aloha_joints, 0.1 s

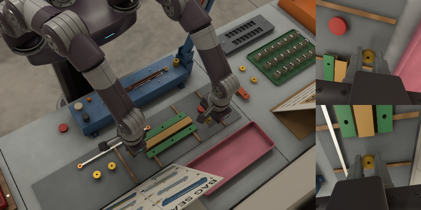R joints -14 50 19 69 0 43 -79, 535 -71 42, -1 0 -100, 100 6 -1, 23. L joints 3 59 12 58 0 52 89, 588 220 49, -2 -1 -100, 100 5 -2, 23. Torso joints 680. Base. Camera 868 -244 973, -40 32 -86, 56 83 5
[0.060, 1.029, 0.208, 1.016, 0.005, 0.907, 1.560, 0.24, -0.244, 0.868, 0.329, 1.211, -0.002, 0.745, -1.382, 0.24, 0.680, 0.000, 0.000, 0.000]

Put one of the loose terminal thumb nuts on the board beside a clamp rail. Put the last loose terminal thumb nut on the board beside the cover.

[0.060, 1.078, 0.222, 0.993, 0.010, 0.854, 1.512, 0.00, -0.244, 0.906, 0.343, 1.195, -0.001, 0.701, -1.334, 0.00, 0.680, 0.000, 0.000, 0.000]
